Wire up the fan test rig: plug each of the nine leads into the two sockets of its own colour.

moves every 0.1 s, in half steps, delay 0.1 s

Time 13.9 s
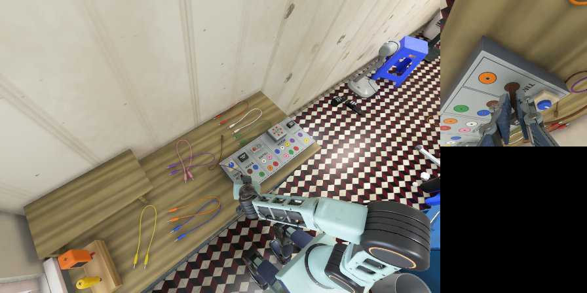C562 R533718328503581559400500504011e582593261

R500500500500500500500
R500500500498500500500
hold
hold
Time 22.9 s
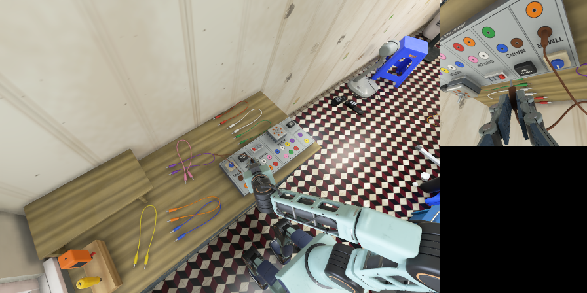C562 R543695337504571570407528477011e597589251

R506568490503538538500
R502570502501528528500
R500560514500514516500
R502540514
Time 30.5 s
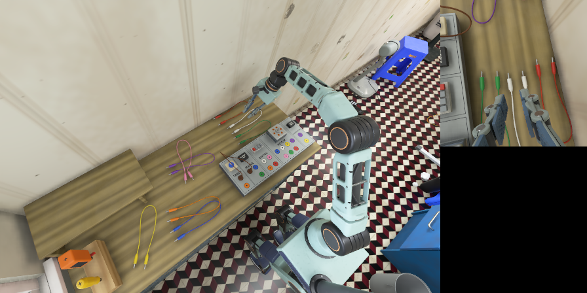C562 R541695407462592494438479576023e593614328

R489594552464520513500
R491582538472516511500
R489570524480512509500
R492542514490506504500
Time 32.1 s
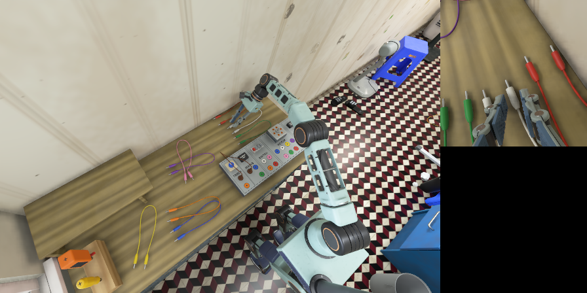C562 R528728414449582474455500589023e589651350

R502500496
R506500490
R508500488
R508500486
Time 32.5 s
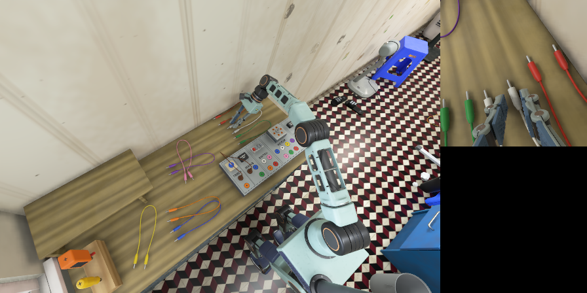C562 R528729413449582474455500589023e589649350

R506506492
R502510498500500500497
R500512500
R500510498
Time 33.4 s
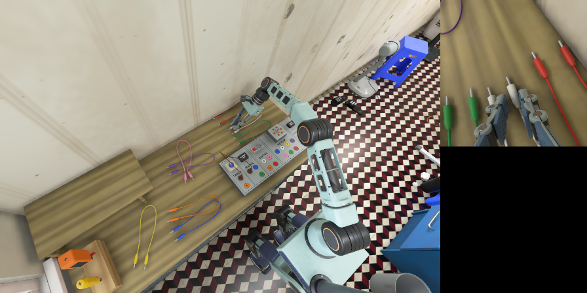C562 R530731411449582475455500589020e590647349

hold
hold
R500502500
hold
hold
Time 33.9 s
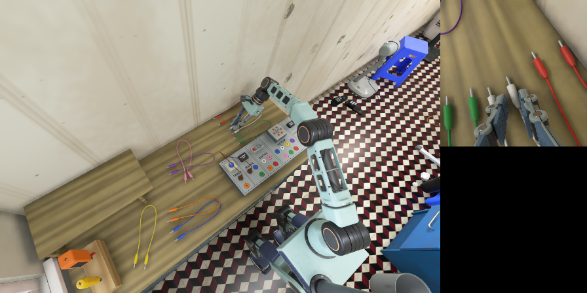C562 R530731411449582474455500589020e590647349

hold
hold
hold
hold
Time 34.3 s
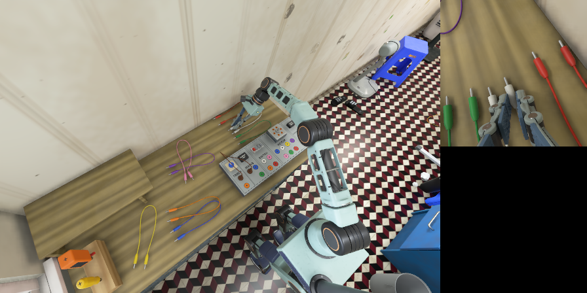C562 R530731411449582474455500589011e590647349

R502484496502498498500
R508454488506498494500
R519426471516494486500
R531412451529488475500
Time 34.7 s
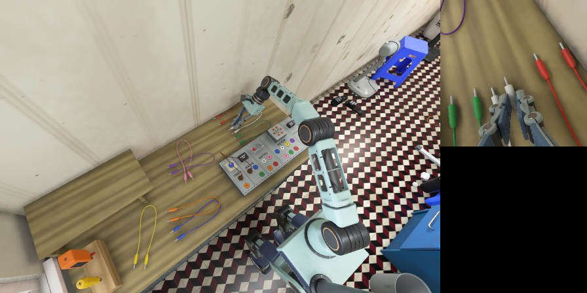C562 R530727410450583476454499589011e590642347

R536412439537486467500
R538412435539484465500
R540412435539484463500
R540414433539484463500
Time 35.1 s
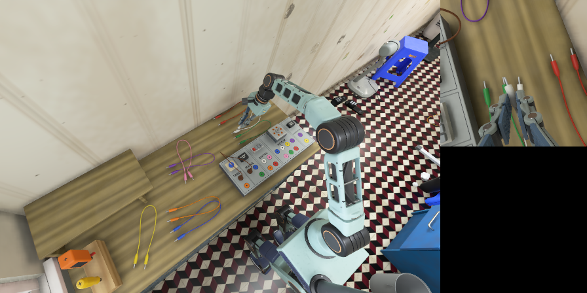C562 R536710400468594493446488584011e587612323

R540420429539484463500
R542424425541484461500
R542438419541486463500
R540460411539486463500
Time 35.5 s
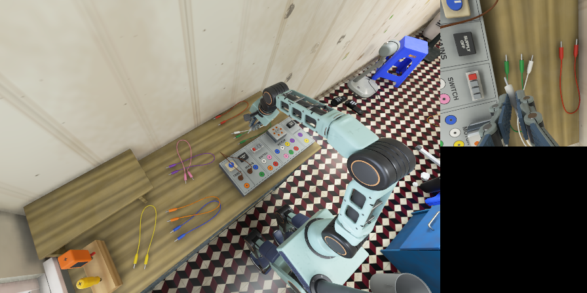C562 R547690382496597525430480569011e592594293

R539488405537486463500
R539512403537486465500
R537538409539486465500
R532562423539488465500
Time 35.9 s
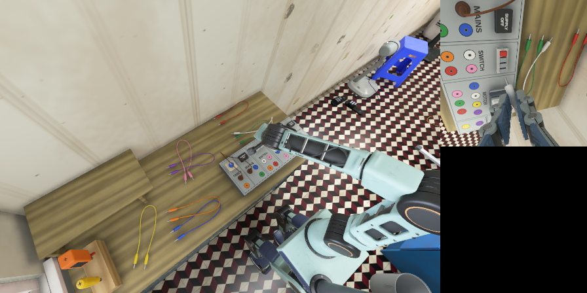C562 R555686364514586550419480556011e605588273

R518582445535488469500
R507594470529488475500
R504588492518492483500e389530545
R504568508508496494500
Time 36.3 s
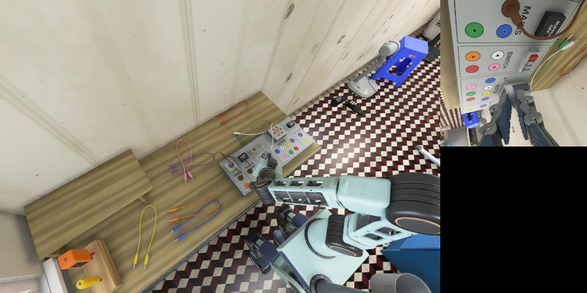C562 R561703349526560575409488541011e592590275

R506542514500500500500
hold
R500502502
hold
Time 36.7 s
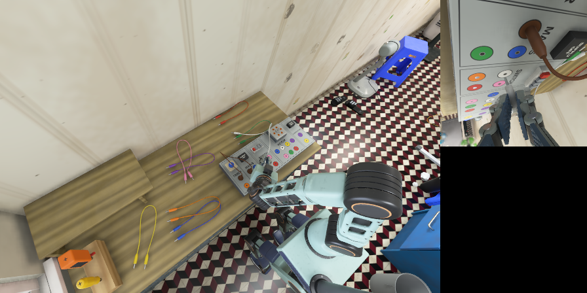C562 R562713351527557578409490539011e580595281

hold
R500502500502500502500
R502504502502500506500
R502506504502500506500
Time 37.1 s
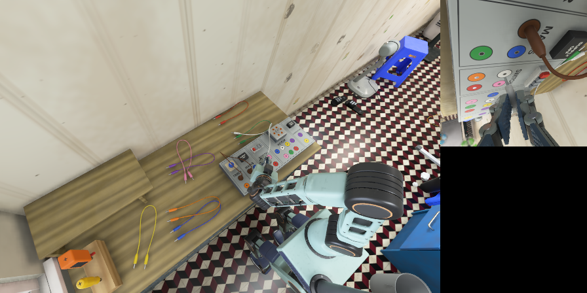C562 R562713351526557578409489539011e580595281

R502506502
R500506500
R500508500
R500510500
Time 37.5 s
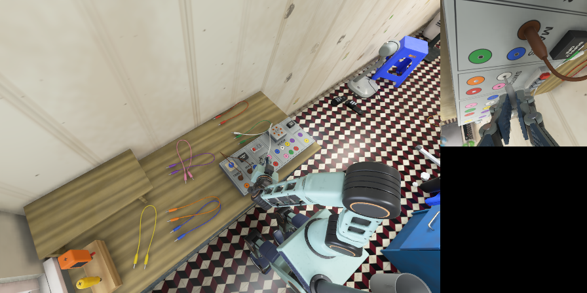C562 R562715351525557578409486539011e580595282

R500510500
R500510500
R500510500
R500512500
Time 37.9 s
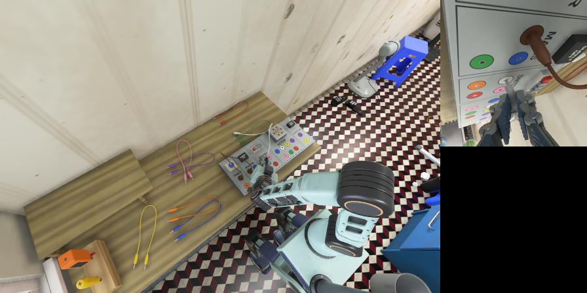C562 R562717351525557578409486539011e577596282

R500512500
R500514500
R500516500
R498518498
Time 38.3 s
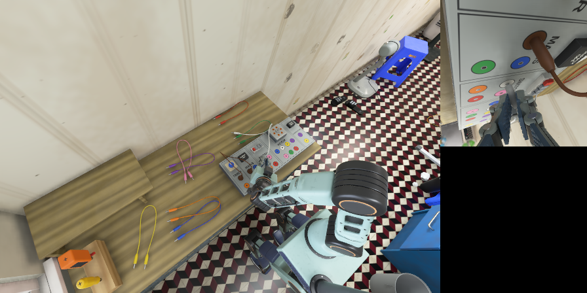C562 R562718351525556579409486539011e575597283

R498518498e482506487
R500500500500500500500e500500500
R500500500496500502500
R500500502496500502500
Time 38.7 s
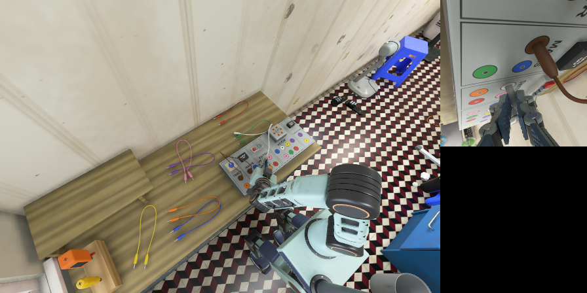C562 R562719351525555580409486539011e573598283

hold
hold
hold
R500502500500500500510
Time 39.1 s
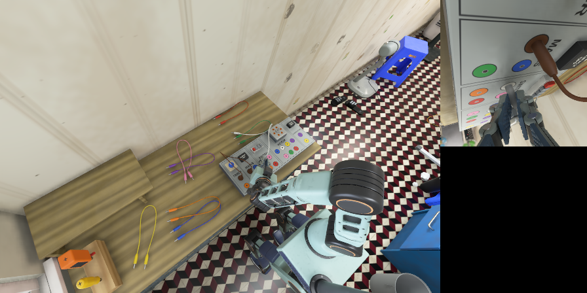C562 R562719351525556579409486539011e575597284

R500502500498500500509
hold
hold
R500498500
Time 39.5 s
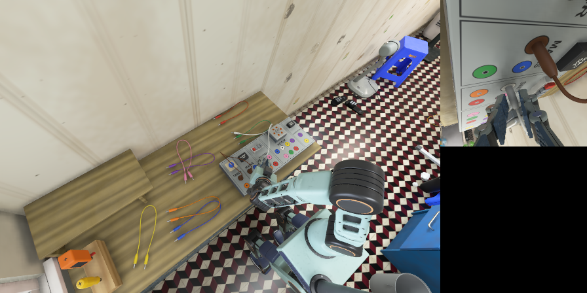C562 R562719351525557578409486539020e575597284

R496480486500500502500
R489456470498500504500
R485434474488506512500
R488426494475514523500
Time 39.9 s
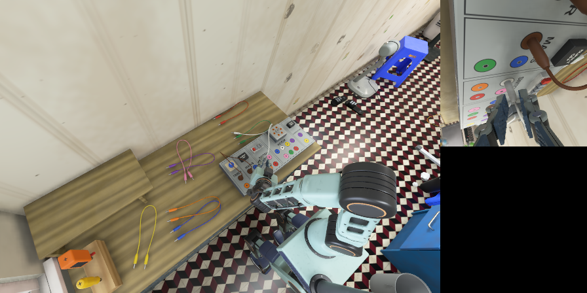C562 R561714348524558578409485539020e580594280

R492428514461518531500
R495442526455520533500
R493448536451520531500
R493454540449520529500
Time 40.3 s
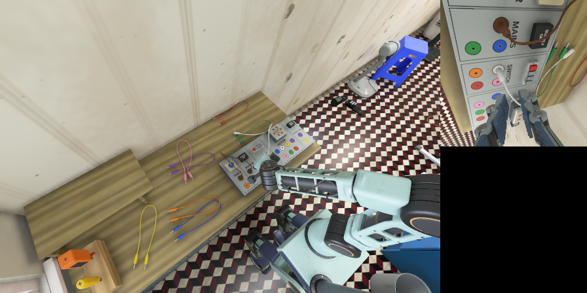C562 R559700349518580557419479555020e604588272

R493460544449520529500
R491466550449522527500
R484474564459530523500
R476484581473538519500
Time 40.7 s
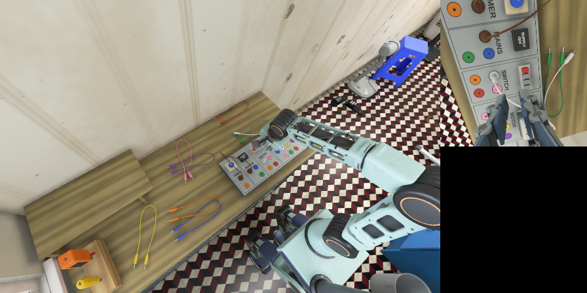C562 R557690359505598519434489574020e602589279

R474504585485542518500
R476524587493544522500
R482544577497542534500
R488558560497540544500
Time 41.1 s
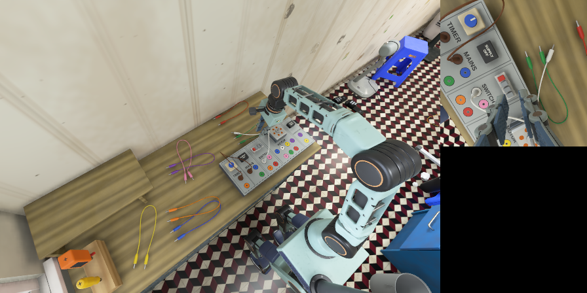C562 R552690378493600504461493592020e591595297

R495564548497538550500
R495570540495534552500
R495574534493534550500
R495580534489534548500
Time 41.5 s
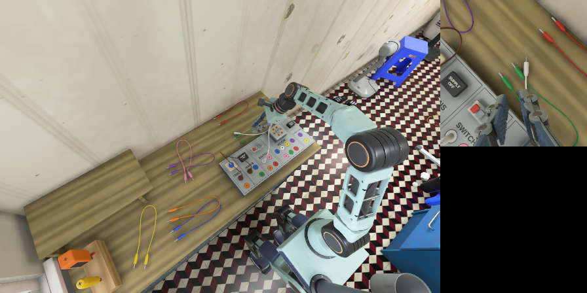C562 R550702389464593506489489599020e595599308

R493574526489528538500
R493568518491520524500
R492542506494512512500
R496518498
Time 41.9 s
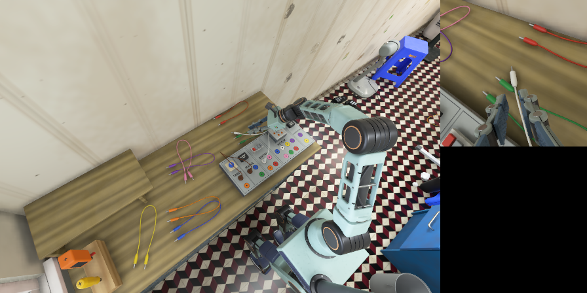C562 R549719397437577511515499599020e601607322

hold
hold
R474508505
R450516509500502500500
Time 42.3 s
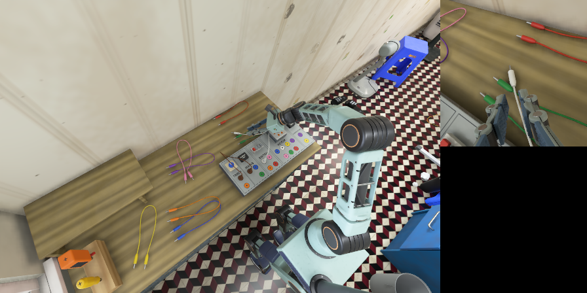C562 R549721397436576511518500598020e601608324

R438524512
R444522510502502500500
R450522509
R460522509500502500500
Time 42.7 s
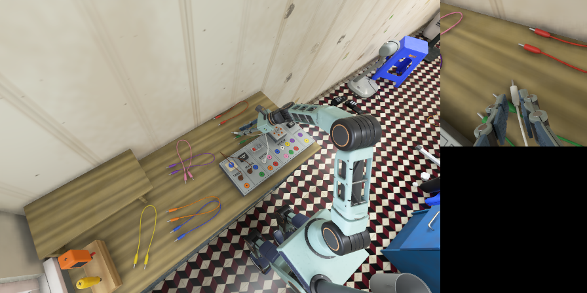C562 R538725399436576512518500598020e596612327

R472520505500502500500
R486516502
R504508500
R518504497
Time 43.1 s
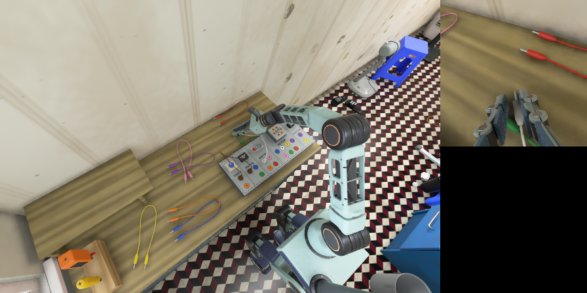C562 R530730400437576513520500598020e593615329

R526500495
R524500493
R514506496
R504510500
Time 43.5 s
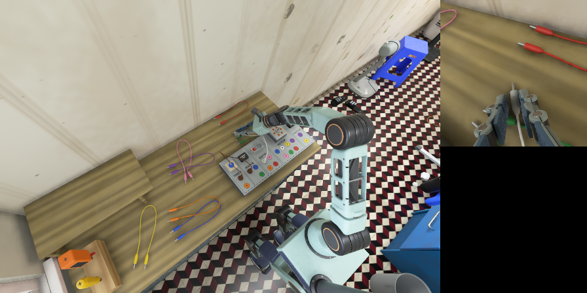C562 R535730399436576513520500598020e595615329

R502514500
R502514500
hold
hold
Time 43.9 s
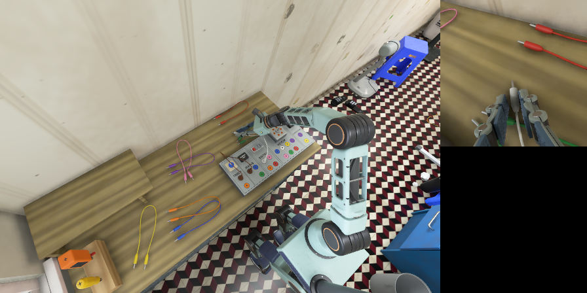C562 R535731399436576513520500598020e596615330

R502514500500500498480
hold
R502512502
hold
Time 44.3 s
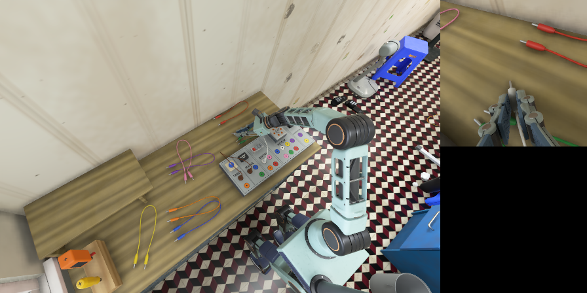C562 R535731398435575513520500598012e596615330

hold
hold
R508494504504500494500
R514462500508498490500
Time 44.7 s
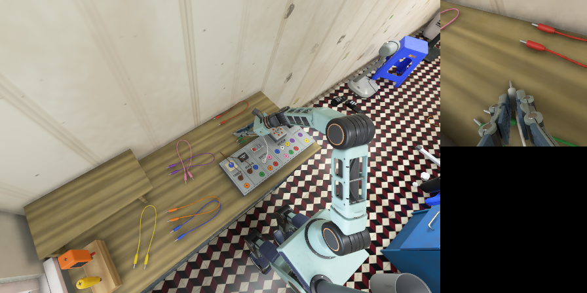C562 R535731398435575512519500598011e596615330

R520424487517490482500
R533404477529482467500
R541402473533478457500
R541402471535476451500
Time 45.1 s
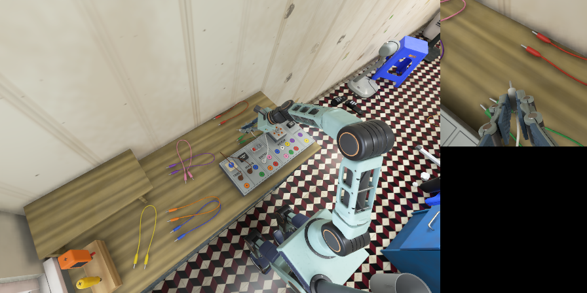C562 R541715395449584521509481598011e595604316

R543408471533474449500
R549410471531474449500
R557416466529474447500
R563428462525476447500
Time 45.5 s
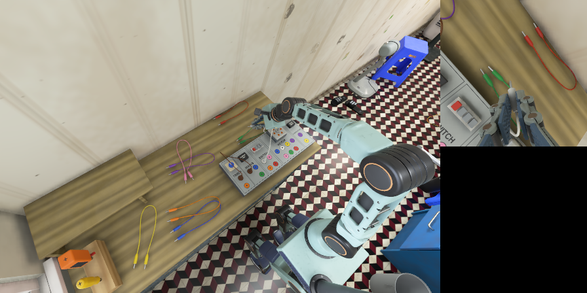C562 R551695389476590536478459589011e595593292

R571448460520476445500
R581470458518476445500
R585492456518476443500
R589512453516476440500
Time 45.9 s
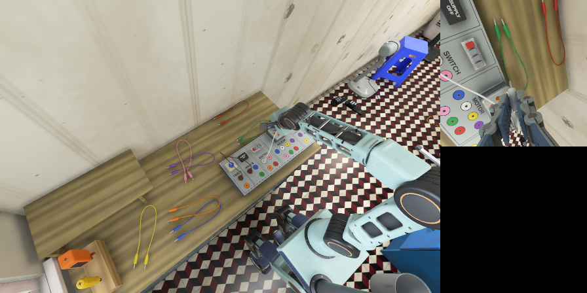C562 R567685379504587549446461574011e605588277

R579538458512478440500
R565564464510480440500
R545584473508482444500
R526596483505484450500
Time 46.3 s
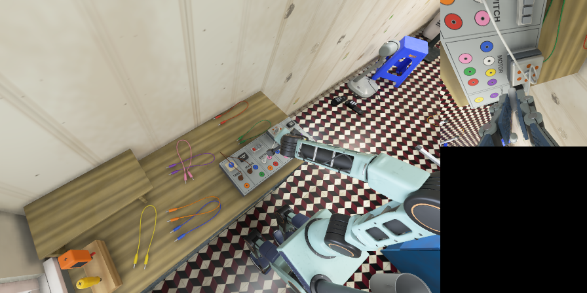C562 R584695370531574560422484560011e607588274

R514590496503490466500
R510570508502496486500
R510544510500498496500
R506516506
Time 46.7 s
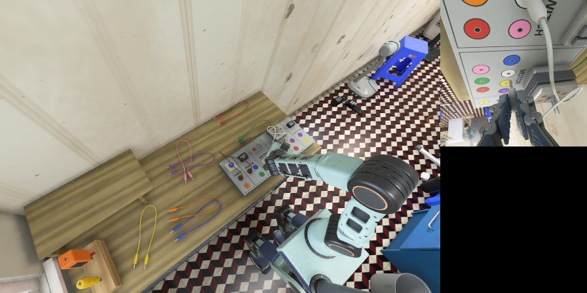C562 R587712370542564564416500555011e585593285

hold
hold
R500500500
R500502500
R498504500
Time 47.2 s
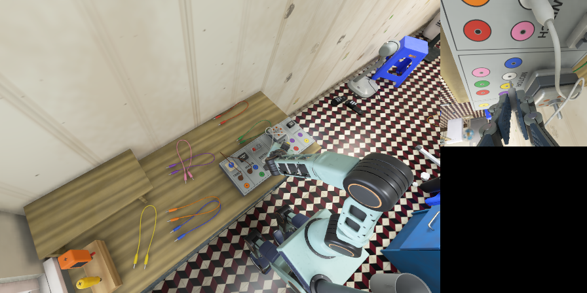C562 R587714371542565564416500554011e584594286

R498508500
R498510500
R498510500
R498508500
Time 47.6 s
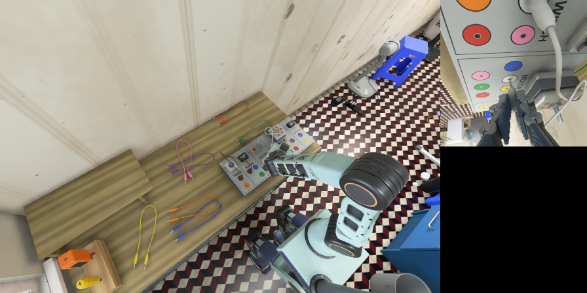C562 R587715371542565564416500554011e582595287

R500506500
R500506500
hold
hold
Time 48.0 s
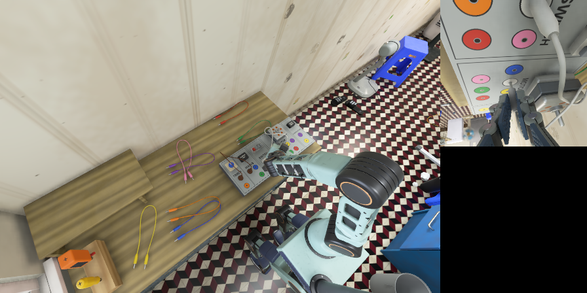C562 R587717371542564564416500555011e581596287

hold
R498502500
R498506500
R498510500
R498512498
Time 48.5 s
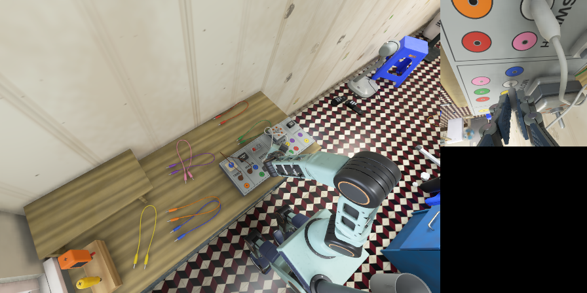C562 R587718371542564564416500555011e580596288

R498514498
R498520498
R500500502498500500500
hold
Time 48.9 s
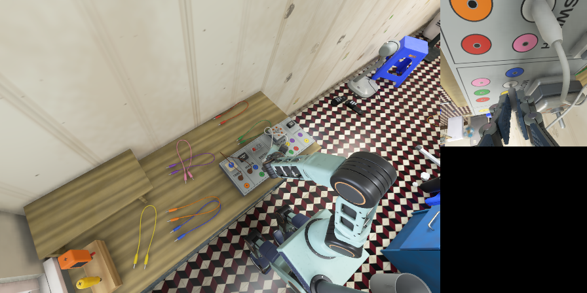C562 R587718371543563565416500555011e578597288

R500500500
R498500500500500502500
hold
hold
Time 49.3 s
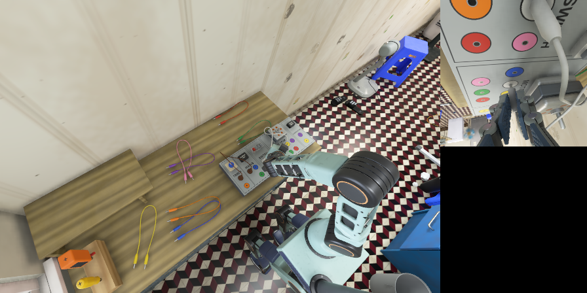C562 R587718371542564564416500555011e580596288

R498502498
R498506498
R496510496498498502500
R496514496
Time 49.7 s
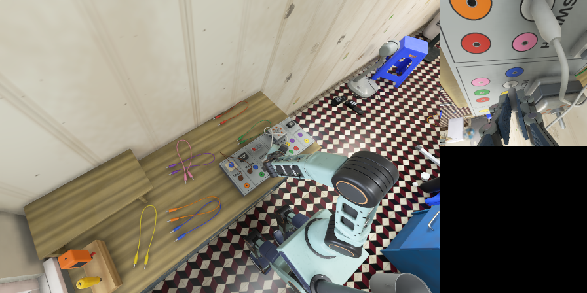C562 R587718371542564565416500555011e579596288

R496518496
R496524496
R498502502500500500500
R498498500496500502500
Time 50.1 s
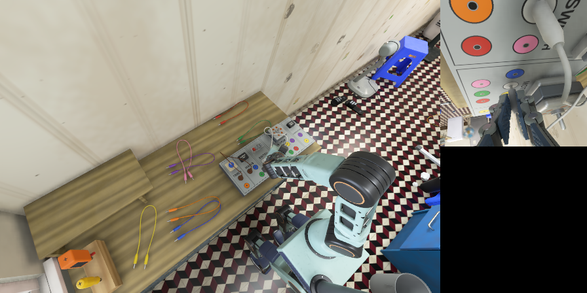C562 R587718371542563565416499555011e578597289

hold
hold
hold
hold
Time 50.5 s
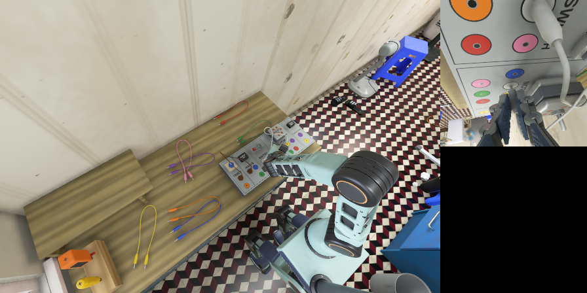C562 R587718371542564564416500555011e579596288

hold
R496502496498500500500
R494506496
R494510496
R496514496498498502500
